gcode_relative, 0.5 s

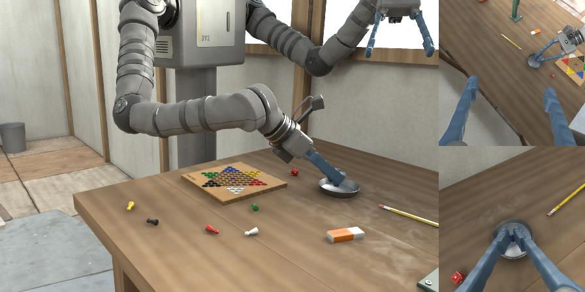R 657 -182 38, 45 63 -64, 81 -58 1, 7. L 664 76 300, 30 -50 -81, -88 -48 -3, 124. Camera 1006 -907 338, -67 68 -29, 71 70 0

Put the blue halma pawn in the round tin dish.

T1 G91 G1 X2.2 Y2.2 Z-3.6 A0.0 B0.0 C0.0 S7.2
